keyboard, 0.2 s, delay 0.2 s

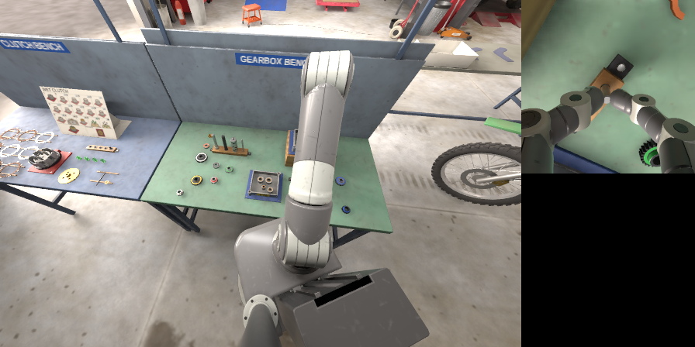R 249 848 514, 4 100 -7, 46 -8 -88, 5, tips 0 -16 175, 30 115 165, 0 12 178, -30 115 165. Base. Head -19 58. Camera 891, 0 84 54, 100 0 0

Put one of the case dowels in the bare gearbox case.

> a27 r12 w5 q2 x5 index 0 -3 2 ring 0 -3 2
